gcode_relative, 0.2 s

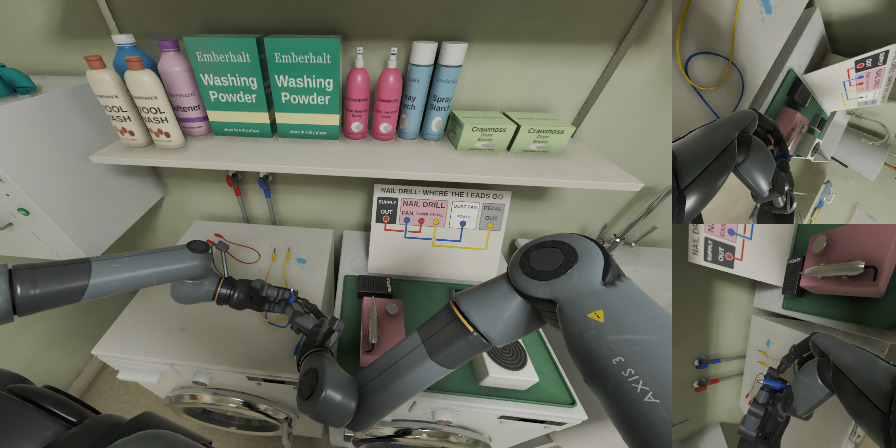R 392 216 187, 43 90 -3, 57 -30 -77, 17, tips 17 23 123, 26 70 125, 6 44 75, -13 40 67. L 404 217 202, 2 -98 19, -44 16 89, 0, tips 17 -33 107, 25 -55 109, 6 -45 63, -14 -43 57. Base. Camera 130 26 703, 71 23 -66, 31 -95 0

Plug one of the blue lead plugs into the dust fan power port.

T1 G91 G1 X0.0 Y0.0 Z0.0 A0.0 B0.0 C0.0 S15.2
T1 M100 (thumb) 3.1 2.0 1.0
T1 M100 (index) 0.7 -1.2 0.1
T2 G91 G1 X0.0 Y0.0 Z0.0 A0.0 B0.0 C0.0 S0.1
